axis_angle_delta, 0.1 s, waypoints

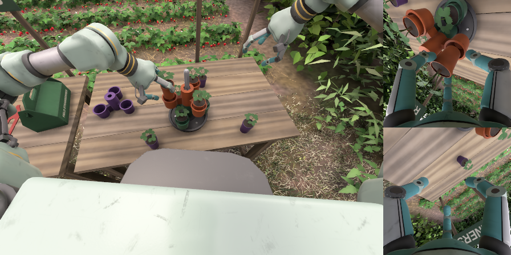R 605 -199 303, 33 30 -89, 67 60 45, 82, tips 0 -49 147, 42 24 147, -42 24 147. L 476 136 226, 35 -43 -83, -52 65 -55, 63, tips 0 49 147, 30 -15 148, -31 -16 148. Base. Camera 93 5 612, 49 4 -87, 7 -100 0

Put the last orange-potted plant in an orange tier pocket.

right position: 0.0 0.0 0.1; rotation: -0.30 0.15 0.94 0.3; gripper: 8.2; thumb: 0.0 0.0 0.0; index: 0.0 0.0 0.0; middle: 0.0 0.0 0.0
left position: 0.5 0.0 -2.0; rotation: -0.16 -0.06 0.98 0.5; gripper: 4.8; thumb: 0.0 0.0 0.0; index: -0.9 0.2 -0.2; middle: 0.8 0.2 -0.1
base: 0.0 0.0 0.0
